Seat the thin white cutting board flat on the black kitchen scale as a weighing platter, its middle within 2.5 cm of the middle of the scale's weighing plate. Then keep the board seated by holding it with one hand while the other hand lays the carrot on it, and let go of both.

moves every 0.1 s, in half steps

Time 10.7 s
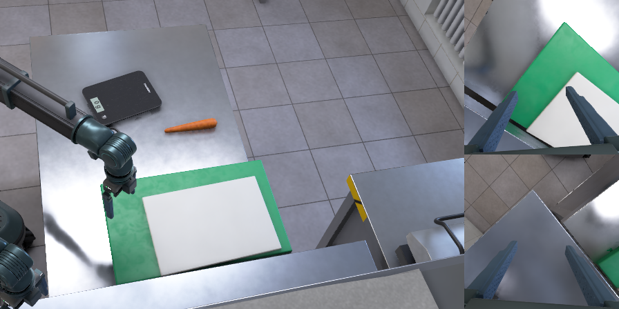C554 R423836366499600500553500585079e402773380 L467836438500600500552500585080e446773452

R497496501 L497496501
R504496501 L500496500
R512496502499498497500 L503496499499498497500
R526496505496494492500 L508496494496494494500
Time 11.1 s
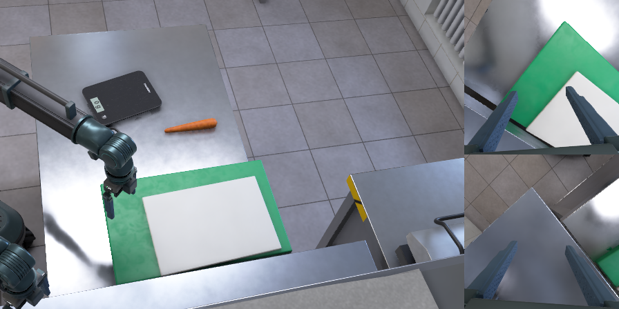C554 R425836366500600499552500586079e403773380 L468836438501600500551500586080e446773452

R540494505496490488500 L511494491492490491500
R560494510494486485500 L516494491492486487500
R578492514494482481500 L523492489491482482500
R588490519493480477500 L529490489490480480500
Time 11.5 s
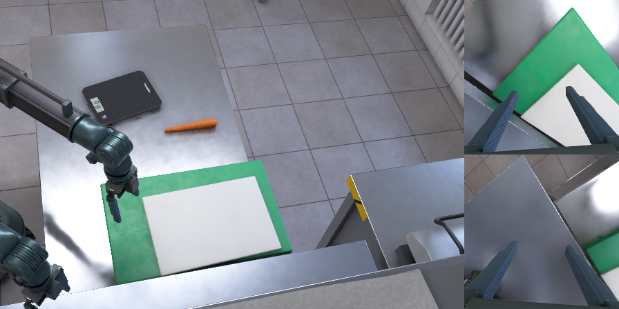C554 R436835367510599496543499590079e408773383 L472835436510599495543500590080e444773453

R595486526492480474500 L532488492490478480500
R597482533494478475500 L535484497490478480500
R597480537494478475500 L534482501491478478500
R596478541496480473500 L534480505491478476500
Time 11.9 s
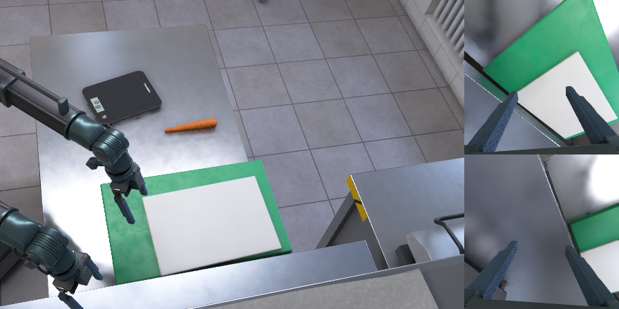C554 R460833375531595495527497596079e417773389 L480833435528596491526502596080e442773454

R596476547496480473500 L533478509493478477500
R591474550498480474500 L535476514493478477500
R589470556498478474500 L535474516495478477500
R588468559501480473500 L533472520496478475500
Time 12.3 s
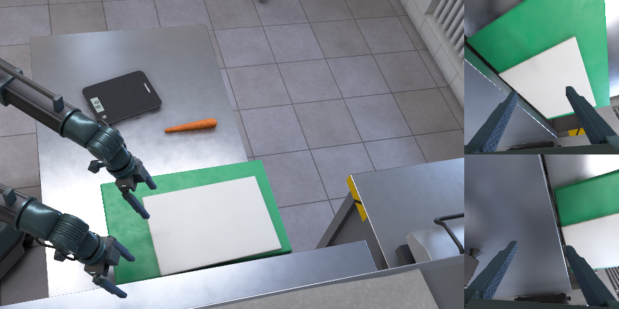C554 R479828386548588500510494599079e425773395 L488829438545589493511503599080e439773456

R586466565503480473500 L530470523498478476500
R584464571503480473500 L528468529498476476500
R579462571503480473500 L527468532498476476500
R575460576505480474500 L526464536500478477500
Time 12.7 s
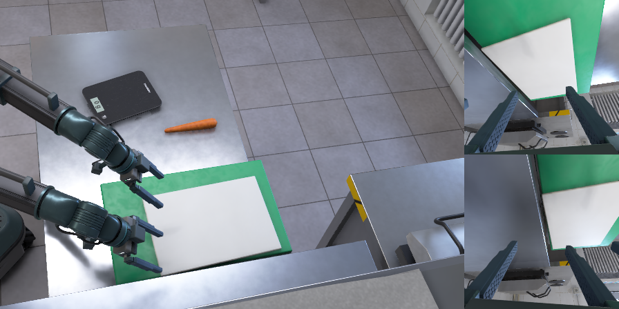C554 R498822400563577510495492600079e433773403 L494823444560580500494504600080e436773457

R570458579506480475500 L523462539502478475500
R565456581506480475500 L517462542502478475500
R563454583506482475500 L515460543501478477500
R551458572507484479500 L512464540503480480500
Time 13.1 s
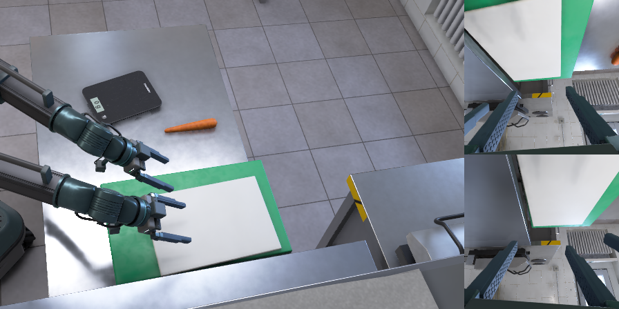C554 R512814417573565522479490597079e441773410 L498816452571569511479505598080e433773459

R541464560506486483500 L507470534503484484500
R528472543505490487500 L504476525504488489500
R516480529503494491500 L501482517503492492500
R505486516 L499488508
